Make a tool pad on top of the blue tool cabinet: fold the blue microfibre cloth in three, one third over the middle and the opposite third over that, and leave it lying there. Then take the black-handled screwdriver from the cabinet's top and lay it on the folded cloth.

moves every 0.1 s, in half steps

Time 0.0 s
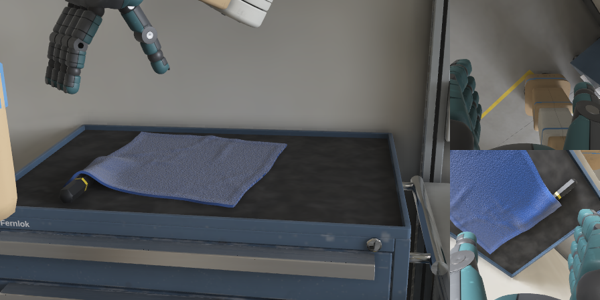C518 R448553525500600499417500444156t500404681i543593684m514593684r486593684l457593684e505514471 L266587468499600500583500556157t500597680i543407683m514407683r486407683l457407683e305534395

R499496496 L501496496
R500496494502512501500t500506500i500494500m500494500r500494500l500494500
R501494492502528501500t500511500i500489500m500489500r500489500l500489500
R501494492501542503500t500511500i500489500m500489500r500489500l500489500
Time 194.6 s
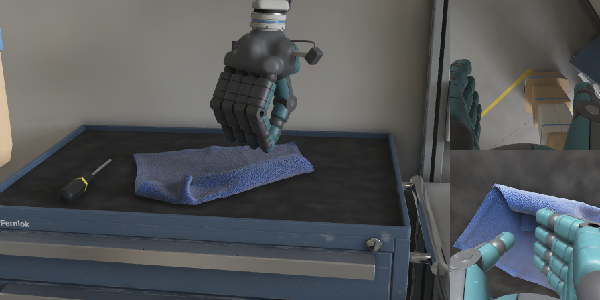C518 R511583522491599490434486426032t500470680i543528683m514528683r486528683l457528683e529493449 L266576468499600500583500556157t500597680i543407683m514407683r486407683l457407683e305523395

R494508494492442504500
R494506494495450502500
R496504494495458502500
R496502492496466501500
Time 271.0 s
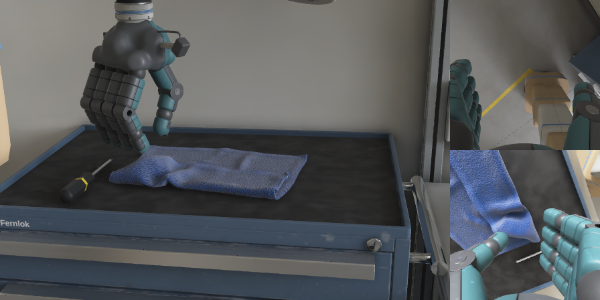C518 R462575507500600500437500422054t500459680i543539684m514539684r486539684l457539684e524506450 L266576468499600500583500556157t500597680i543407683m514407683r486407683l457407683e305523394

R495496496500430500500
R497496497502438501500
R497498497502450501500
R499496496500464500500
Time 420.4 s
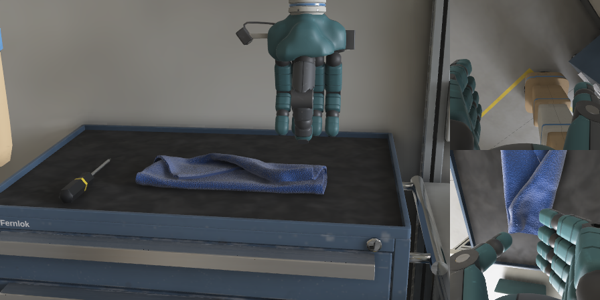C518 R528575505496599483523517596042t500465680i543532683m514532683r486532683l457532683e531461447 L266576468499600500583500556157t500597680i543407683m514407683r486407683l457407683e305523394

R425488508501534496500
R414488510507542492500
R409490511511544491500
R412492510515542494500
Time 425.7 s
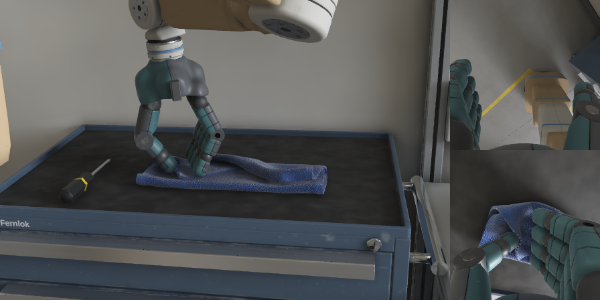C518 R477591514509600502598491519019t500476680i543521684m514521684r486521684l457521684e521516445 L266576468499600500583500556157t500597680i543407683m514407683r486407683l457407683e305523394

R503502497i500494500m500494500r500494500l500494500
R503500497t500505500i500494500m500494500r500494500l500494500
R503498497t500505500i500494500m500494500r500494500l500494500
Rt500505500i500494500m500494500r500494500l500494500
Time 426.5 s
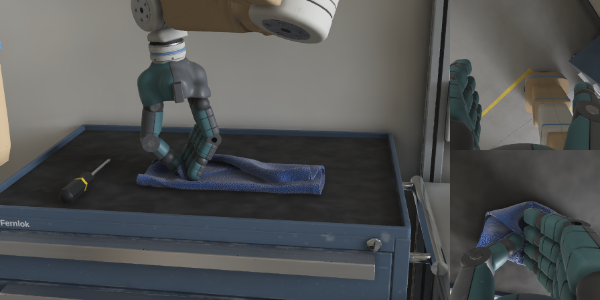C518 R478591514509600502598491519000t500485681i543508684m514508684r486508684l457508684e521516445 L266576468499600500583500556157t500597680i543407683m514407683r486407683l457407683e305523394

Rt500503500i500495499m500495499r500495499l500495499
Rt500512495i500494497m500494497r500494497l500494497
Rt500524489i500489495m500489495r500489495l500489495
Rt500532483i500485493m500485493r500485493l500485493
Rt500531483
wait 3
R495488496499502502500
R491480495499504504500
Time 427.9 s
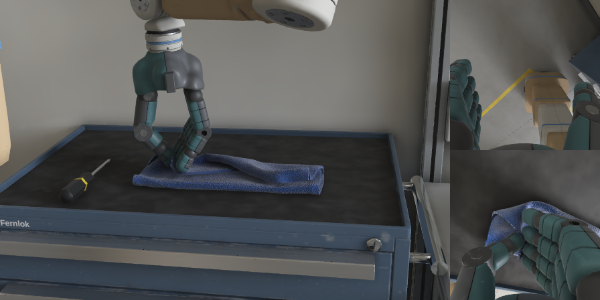C518 R475588514505600501599495513000t500486681i543506684m514506684r486506684l457506684e521513447 L266576468499600500583500556157t500597680i543407683m514407683r486407683l457407683e305523394

R475488498500518506500
R475490500501518504500
R475492498501516504500
R480492497499514504500
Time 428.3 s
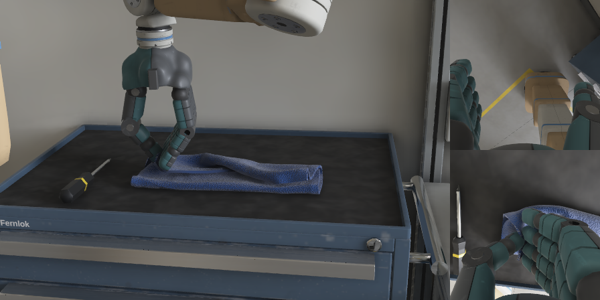C518 R469586514501600500600499499000t500486681i543506684m514506684r486506684l457506684e520515448 L266576468499600500583500556157t500597680i543407683m514407683r486407683l457407683e305523394

R491494497499508502500
hold
R501496496
hold
hold
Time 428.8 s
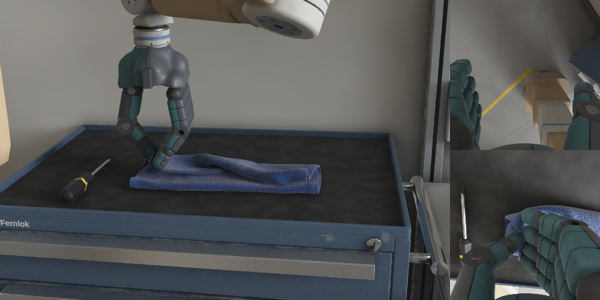C518 R467586514500600500600500495000t500486681i543506684m514506684r486506684l457506684e519515448 L266576468499600500583500556157t500597680i543407683m514407683r486407683l457407683e305523394

R491496497500504500500
R484496499500510500500
R479496499502512501500
R479496499502512501500
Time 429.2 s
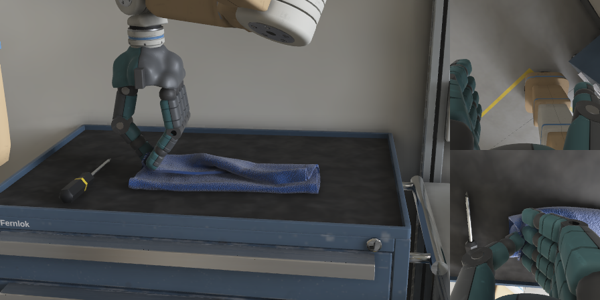C518 R464586515500600500599500489000t500486681i543506684m514506684r486506684l457506684e517518449 L266576468499600500583500556157t500597680i543407683m514407683r486407683l457407683e305523394

R479496499500510500500
R481496500500510500500
R484496499500510500500
R484496499500508500500
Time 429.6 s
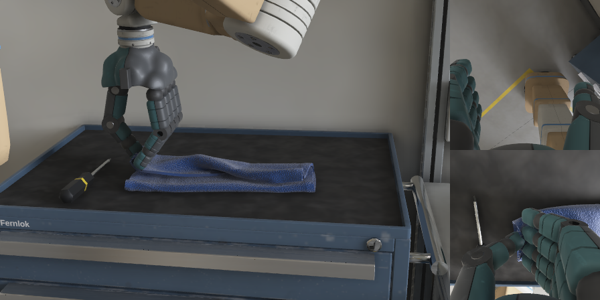C518 R460586515500600500598500481000t500486681i543506684m514506684r486506684l457506684e513522450 L266576468499600500583500556157t500597680i543407683m514407683r486407683l457407683e305523394

R491496497
R498496495500502500500
R499496496
hold
R501498498
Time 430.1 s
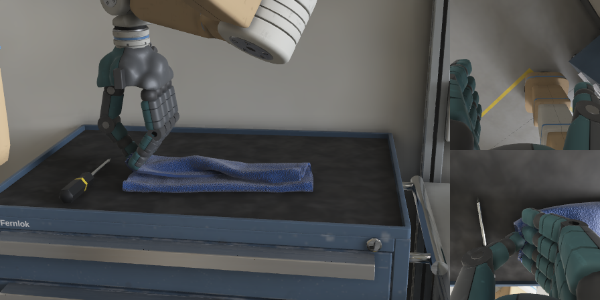C518 R459586515500600500598500479000t500486681i543506684m514506684r486506684l457506684e512523450 L266576468499600500583500556157t500597680i543407683m514407683r486407683l457407683e305523394

R500502500
R498508499
R498510499503500499500
R500508500
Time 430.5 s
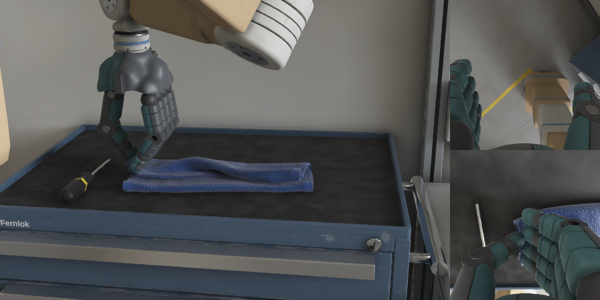C518 R459588516500600500598500479000t500486681i543506684m514506684r486506684l457506684e511525450 L266576468499600500583500556157t500597680i543407683m514407683r486407683l457407683e305523394

R501502498
hold
hold
R496496499t500526486i500490495m500490495r500490495l500490495
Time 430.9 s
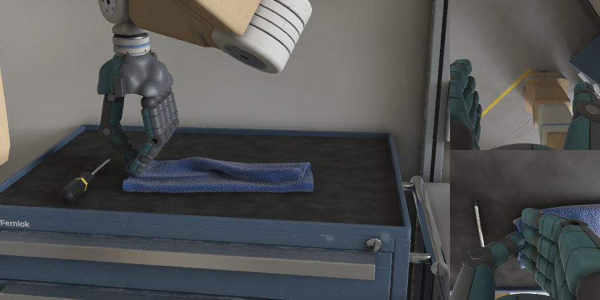C518 R459589516500600501598500479000t500486681i543506684m514506684r486506684l457506684e510526449 L266576468499600500583500556157t500597680i543407683m514407683r486407683l457407683e305523394

R494496498t500509494i500503498m500503498r500503498l500503498
R494496498t500489499i500513499m500513499r500513499l500513499
R494496498t500481500i500520500m500520500r500520500l500520500
R494496498t500478501i500519501m500523500r500523500l500519501
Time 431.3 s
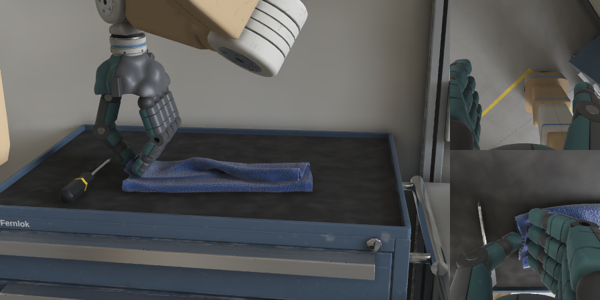C518 R457589517500600501598500479017t500477680i543520683m514520683r486520683l457520683e509527450 L266576468499600500583500556157t500597680i543407683m514407683r486407683l457407683e305523394

R494496498t500485500m500514500r500514500
R494496498t500493500i500506500m500506500r500506500l500506500
R494496498
R494496498
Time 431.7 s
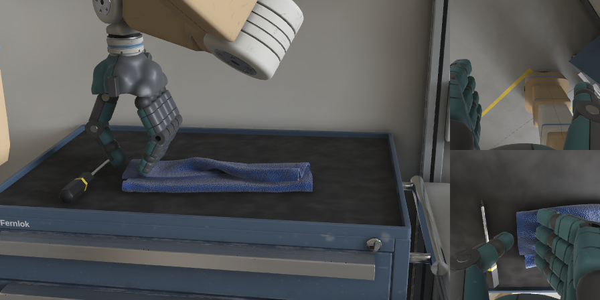C518 R456589517500600501598500479036t500468680i543529684m514529684r486529684l457529684e508528450 L266576468499600500583500556157t500597680i543407683m514407683r486407683l457407683e305523394

R492496497
R492496497
R494496498
R496490499
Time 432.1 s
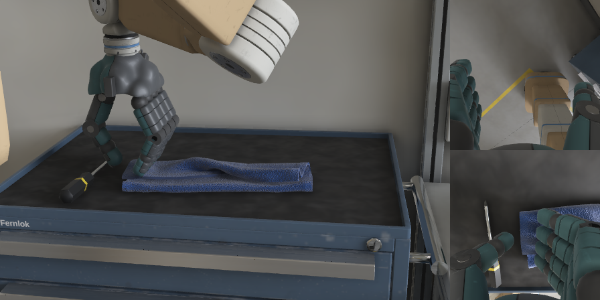C518 R455589517500600501598500479036t500468680i543529684m514529684r486529684l457529684e506529451 L266576468499600500583500556157t500597680i543407683m514407683r486407683l457407683e305523394

R496484499
R496478499
R499472497
R501464496
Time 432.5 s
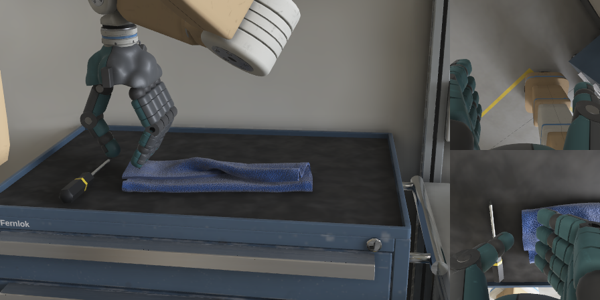C518 R454584517500600501598500479036t500468680i543529684m514529684r486529684l457529684e507527452 L266576468499600500583500556157t500597680i543407683m514407683r486407683l457407683e305523394

R499462496
R501462498
R499466497
R499478497
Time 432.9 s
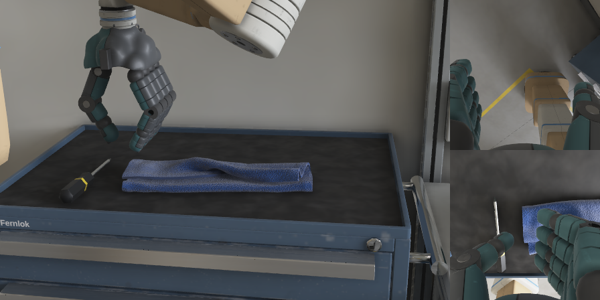C518 R454578517500600501598500479036t500468680i543529684m514529684r486529684l457529684e509522455 L266576468500600500583500556157t500597680i543407683m514407683r486407683l457407683e305523394

R501490496
hold
hold
R511496493499486502500t500497500i500503500m500503500r500503500l500503500
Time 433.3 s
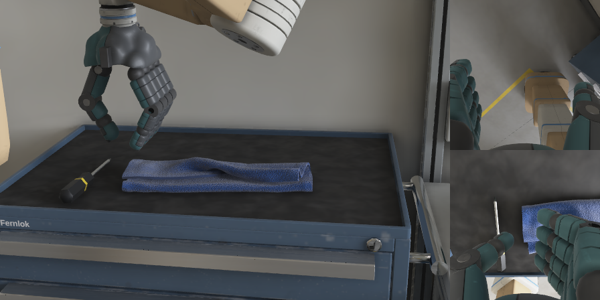C518 R454577517500600501598500479036t500468680i543529684m514529684r486529684l457529684e510521455 L266576468499600500583500556157t500597680i543407683m514407683r486407683l457407683e305523394

R524496491500468500500t500496500i500504500m500504500r500504500l500504500
R537496490500452500500
R545496486500442500500
R552496484500434500500
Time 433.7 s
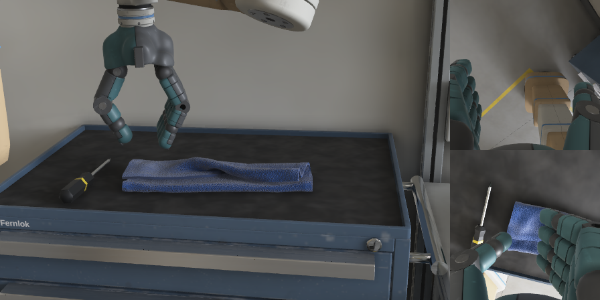C518 R461578516500600500599500513043t500464680i543533684m514533684r486533684l457533684e517514452 L266576468500600500583500556157t500597680i543407683m514407683r486407683l457407683e305523394

R555496483500430500500
R554496485502428501500
R554496485500428500500
R555496483500428500500
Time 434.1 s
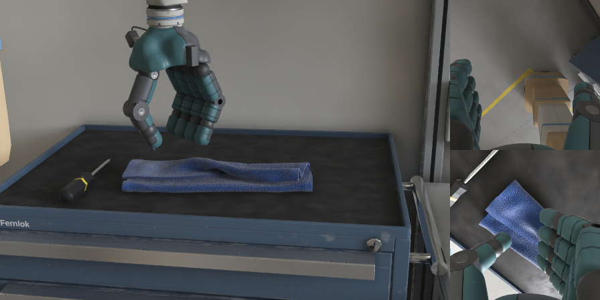C518 R475578512499600500573501568043t500464680i543533684m514533684r486533684l457533684e527499449 L266576468500600500583500556157t500597680i543407683m514407683r486407683l457407683e305523394

R555496483501428498500
R556496484501428498500
R556494484500428500500
R556494484500428500500
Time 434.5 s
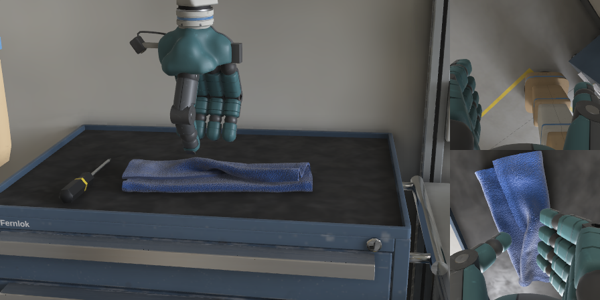C518 R487578510499600500526501597043t500464680i543533684m514533684r486533684l457533684e532482446 L266576468500600500583500556157t500597680i543407683m514407683r486407683l457407683e305523394

R555494483501428498500
R555494483499430497500
R555494483497428497500
R555494483492428497500
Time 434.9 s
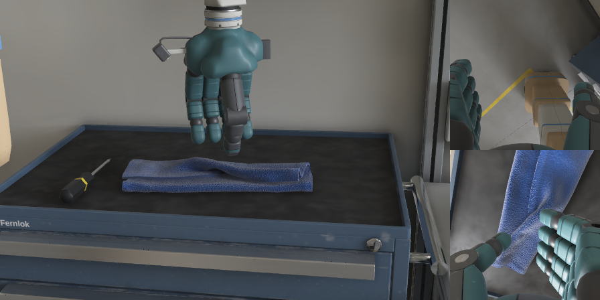C518 R498579507500600498472502596043t500464680i543533684m514533684r486533684l457533684e532467447 L266576468500600500583500556157t500597680i543407683m514407683r486407683l457407683e305523394

R555494483488430498500
R555494483487430500500
R556494479487428500500
R555492481488428504500
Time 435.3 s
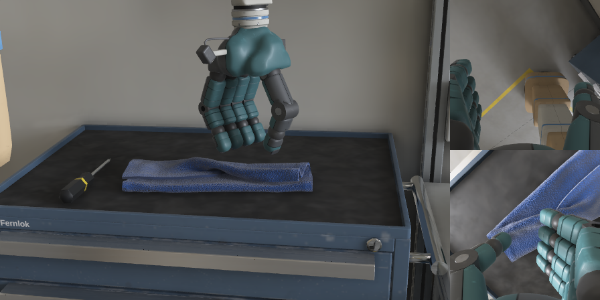C518 R509579505502600490431508572043t500464680i543533684m514533684r486533684l457533684e532465447 L266576468499600500583500556157t500597680i543407683m514407683r486407683l457407683e305523394

R553492480489430507500
R551494482491436507500
R546494482493440508500
R536494483493452508500
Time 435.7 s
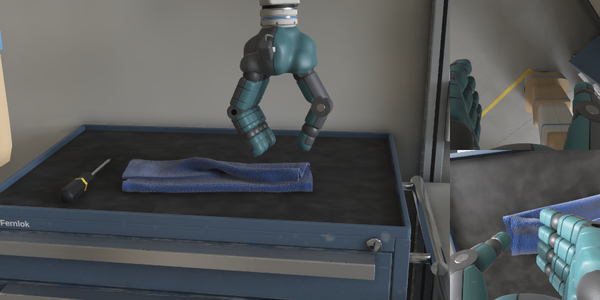C518 R520579502501599484405506529043t500464680i543533684m514533684r486533684l457533684e532465446 L266576468500600500583500556157t500597680i543407683m514407683r486407683l457407683e305523394

R525494488495468507500
R511494491499484504500
hold
R500492494
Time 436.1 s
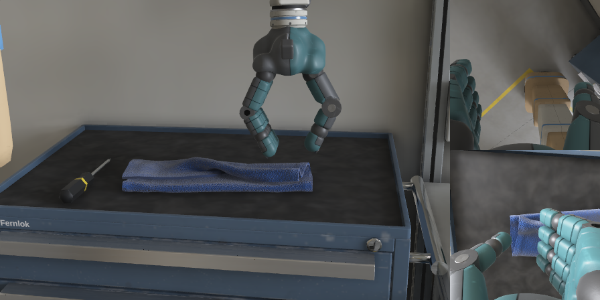C518 R523579501500598482401502514043t500464680i543533684m514533684r486533684l457533684e533466445 L266576468499600500583500556157t500597680i543407683m514407683r486407683l457407683e305523394

hold
hold
R500492494
R500500487503500503500
R500514477506500506500
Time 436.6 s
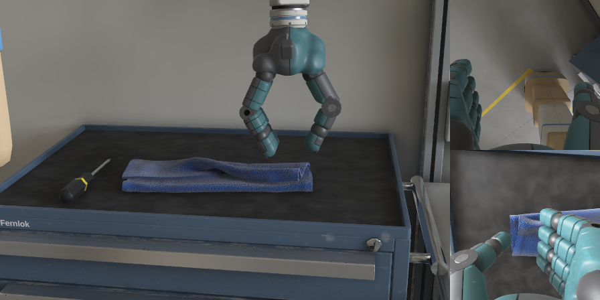C518 R523580501499599483401502514043t500464680i543533684m514533684r486533684l457533684e533465445 L266576468499600500583500556157t500597680i543407683m514407683r486407683l457407683e305523394

R500522470509500510500
R499524472513500511500
R501522479514500507500
R500518487514500503500
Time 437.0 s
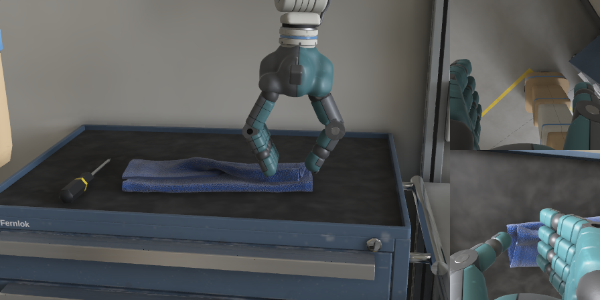C518 R523587497493599491401494515043t500464680i543533684m514533684r486533684l457533684e534462443 L266576468499600500583500556157t500597680i543407683m514407683r486407683l457407683e305523394

R498510493511500499500
hold
hold
R500492494
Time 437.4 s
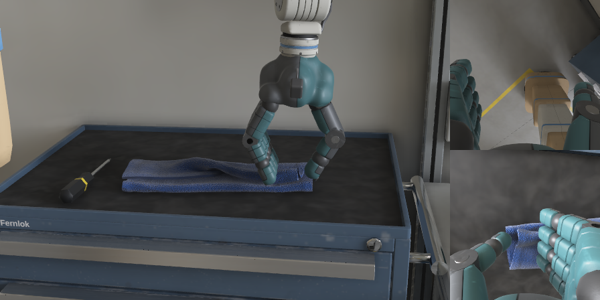C518 R523589497493600496401494514043t500464680i543533684m514533684r486533684l457533684e534462442 L266576468499600500583500556157t500597680i543407683m514407683r486407683l457407683e305523394

hold
hold
hold
R498490493
hold
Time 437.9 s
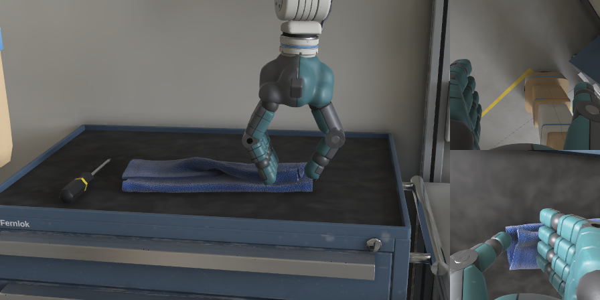C518 R523589496493600496401494514043t500464680i543533684m514533684r486533684l457533684e534461442 L266576468499600500583500556157t500597680i543407683m514407683r486407683l457407683e305523394

hold
R500492494
hold
Rt500502500i500497500m500497500r500497500l500497500
R498492495t500508500i500491500m500491500r500491500l500491500
R495492496t500502500i500499500m500499500r500499500l500499500
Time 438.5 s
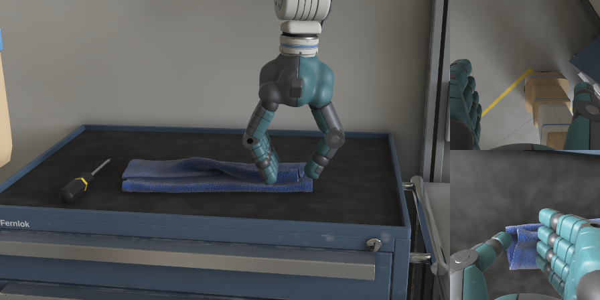C518 R523589496493600496401494514042t500464680i543532684m514532684r486532684l457532684e534461443 L266576468499600500583500556157t500597680i543407683m514407683r486407683l457407683e305523394

R493492495t500512497i500495499m500496499r500495499l500496499
R494492494t500503500i500496500m500496500r500496500l500496500
R494492494t500504501
R493492495t500502501i500496500m500496500r500496500l500496500
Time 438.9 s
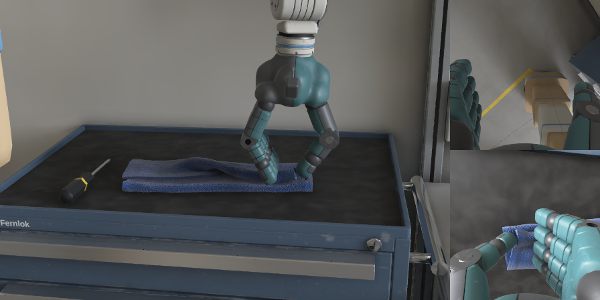C518 R521589496493600496401494514028t500471680i543525683m514525683r486525683l457525683e534461443 L266576468499600500583500556157t500597680i543407683m514407683r486407683l457407683e305523394

R493492495t500503501i500497500m500497500r500497500l500497500
R495492496t500509497i500496499m500496499r500496499l500496499
R498492495t500520492i500491497m500491497r500491497l500491497
Rt500523490i500489497m500489497r500489497l500489497
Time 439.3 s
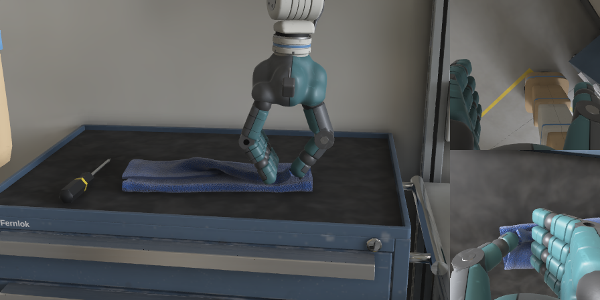C518 R520589497493600496401494515016t500478678i543520683m514520683r486520683l457520683e534461443 L266576468499600500583500556157t500597680i543407683m514407683r486407683l457407683e305523394

Rt500496502i500502501m500502501r500502501l500502501
hold
hold
hold
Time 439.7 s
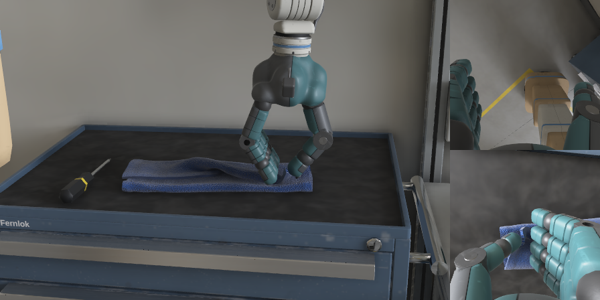C518 R520589497493600496401494514017t500479679i543521683m514521683r486521683l457521683e534461443 L266576468499600500583500556157t500597680i543407683m514407683r486407683l457407683e305523394

hold
hold
hold
R498494493t500503500i500497500m500497500r500497500l500497500
R498496495t500504500i500495500m500495500r500495500l500495500
